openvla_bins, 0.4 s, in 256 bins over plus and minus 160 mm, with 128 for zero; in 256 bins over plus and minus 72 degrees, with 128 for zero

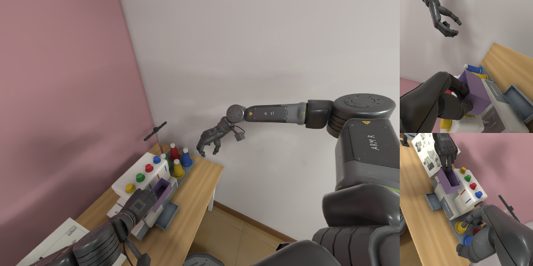R 42 93 616, 0 77 64, -100 6 -7, 34, tips 14 22 124, 24 71 126, 6 71 125, -10 41 66, -21 39 60. L -195 271 505, -23 44 86, -52 69 -50, 0, tips 15 -41 124, 24 -54 125, 6 -55 126, -10 -43 56, -22 -42 51. Base. Camera 781, 0 -77 -64

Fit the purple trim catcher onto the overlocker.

128 128 128 128 128 128 90 128 128 128 128 128 128 128 128 128 128 128 128 128 128 128 135 189 166 130 128 128 0 128 128 128 128 128 128 128 128 128 128 128 128 128 128 128 128 128 128
